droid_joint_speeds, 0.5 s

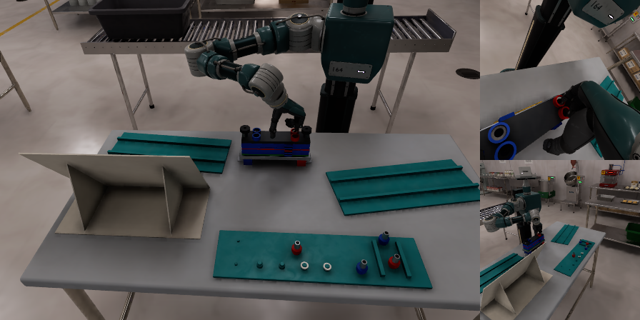R joints 74 62 -72 122 117 -90 -77, 343 -149 133, 7 -6 -100, -73 67 -9, 52, tips 15 1 124, 14 94 125, 6 43 75, -10 41 66, -22 39 60. Torso joints 700. Base. Camera 1182 -19 751, -71 -24 -66, -29 96 -4

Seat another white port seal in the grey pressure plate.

[0.08, -0.01, 0.07, 0.01, 0.10, -0.07, 0.07, 0.48, 0.000, 0.000, 0.000, 0.002, -0.003, 0.000, 0.000, 0.000, 0.000, 0.000, 0.000, 0.000, 0.000, 0.000, 0.000, 0.001, 0.000, 0.000, 0.000]
